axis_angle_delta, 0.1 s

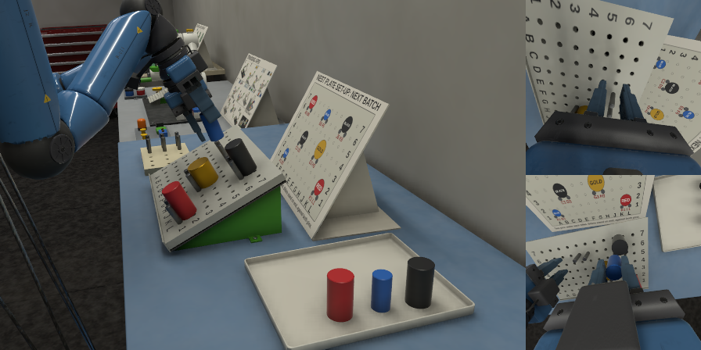R 446 -109 247, 46 -17 -87, -35 -94 0, 29. L 517 36 163, 38 -14 -91, 86 -31 41, 27. Base. Camera -27 -944 474, 54 76 -36, 81 -59 -4

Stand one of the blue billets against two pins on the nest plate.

right position: 2.9 4.1 -0.5; rotation: -0.34 -0.94 0.00 3.4; gripper: 0.0
left position: 1.5 5.0 -1.2; rotation: 0.35 0.94 0.01 3.1
